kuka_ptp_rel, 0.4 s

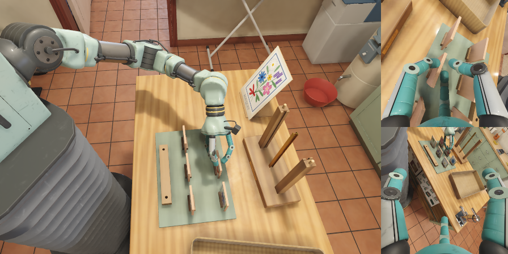R joints 17 65 19 134 -89 95 -140, 329 -236 373, 24 80 -55, 96 -27 2, 142, tips 0 -82 147, 71 41 147, -71 41 147. L joints 14 54 -12 97 -114 76 -98, 498 329 91, 41 -59 -69, -6 -78 63, 20, tips 0 17 147, 16 -9 147, -16 -9 147. Torso joints 447. Base. Camera 565 -2 802, -25 48 -84, 88 48 1

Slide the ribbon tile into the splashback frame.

L: PTP_REL {A1 -0.39, A2 -0.76, A3 -0.54, A4 -1.36, A5 0.18, A6 -1.03, A7 -1.20}
L: GRIP(6.1)
L: SET_thumb({thumb_x 0.0, thumb_y -6.3, thumb_z 0.1})
L: SET_index({index_x -3.4, index_y 2.8, index_z 0.1})
L: SET_middle({middle_x 4.5, middle_y 3.4, middle_z 0.1})
